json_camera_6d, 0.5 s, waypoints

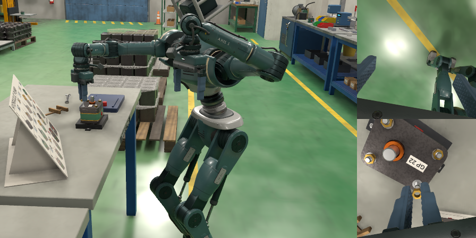R -415 -92 1718, -2 94 33, 69 25 -68, 13. L 32 -87 1250, -2 95 32, -58 -27 76, 110. Base. Camera 623, 3 -94 -33
{"right": {"position": [-0.415, -0.092, 1.718], "rotation": [0.727, -0.207, 0.655, 0.686, 0.253, -0.682], "gripper": 0.013}, "left": {"position": [0.032, -0.087, 1.250], "rotation": [-0.811, 0.173, -0.559, -0.585, -0.271, 0.765], "gripper": 0.110}, "base": [0.000, 0.000, 0.000]}

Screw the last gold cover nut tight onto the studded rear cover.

{"right": {"position": [-0.414, -0.082, 1.722], "rotation": [0.728, -0.206, 0.654, 0.686, 0.254, -0.682], "gripper": 0.000}, "left": {"position": [0.032, -0.087, 1.250], "rotation": [-0.811, 0.173, -0.559, -0.585, -0.271, 0.765], "gripper": 0.110}, "base": [0.000, 0.000, 0.000]}
